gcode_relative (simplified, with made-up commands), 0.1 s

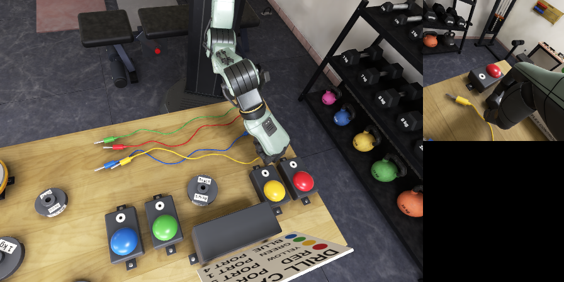R 667 225 74, -6 8 -100, 62 79 3, 11, tips 20 35 148, 21 77 150, 8 52 90, -13 48 80. Base. Camera 1031 34 679, -52 4 -85, -12 99 12

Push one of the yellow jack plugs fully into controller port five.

G91 G1 X1.3 Y5.5 Z-2.0 A-0.6 B0.3 C2.2 S11.6
